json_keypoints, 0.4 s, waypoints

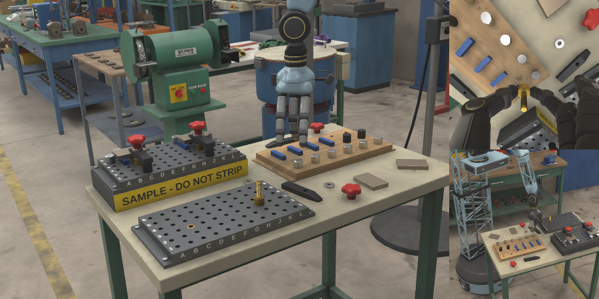R 674 24 122, 0 0 -100, -41 91 0, 19, tips 0 -23 175, 30 100 174, 0 20 177, -30 98 176. Camera -29 1169 570, 60 -72 -35, -78 -63 -6
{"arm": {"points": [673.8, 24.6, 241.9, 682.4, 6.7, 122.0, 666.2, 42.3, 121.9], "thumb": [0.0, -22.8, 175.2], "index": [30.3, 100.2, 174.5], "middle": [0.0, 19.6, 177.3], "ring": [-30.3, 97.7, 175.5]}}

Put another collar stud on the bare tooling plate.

{"arm": {"points": [673.8, 145.8, 253.2, 683.7, 138.8, 133.2, 663.8, 153.0, 133.2], "thumb": [0.0, -12.8, 171.7], "index": [30.3, 100.8, 174.0], "middle": [0.0, 4.2, 171.2], "ring": [-30.3, 97.9, 175.4]}}
